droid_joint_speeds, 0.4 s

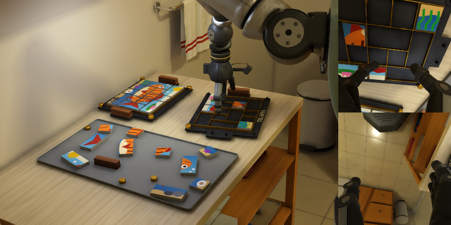R joints 129 0 -109 107 -59 32 109, 405 73 1057, 0 0 -100, 0 100 0, 126, tips 0 -75 145, 23 74 147, 0 74 147, -23 74 147. L joints -30 124 1 118 -49 12 131, 406 451 915, -1 0 -100, -100 2 1, 59, tips 0 39 145, 23 -102 130, 0 -37 146, -23 -102 130. Torso joints 736. Base. Camera -1057 203 1632, 86 25 -45, 25 -97 -6

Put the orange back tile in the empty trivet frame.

[0.00, 0.00, 0.00, 0.00, 0.00, 0.00, -0.01, 0.00, 0.000, 0.000, 0.000, 0.000, 0.000, 0.000, 0.000, 0.000, 0.000, 0.000, 0.000, 0.000, 1.12, -0.03, -1.40, 0.34, 0.24, -0.13, -0.34, 0.53, 0.000, 0.000, 0.000, 0.000, 0.000, 0.000, 0.000, 0.000, 0.000, 0.000, 0.000, 0.000, -0.002, 0.000, 0.000, 0.000]
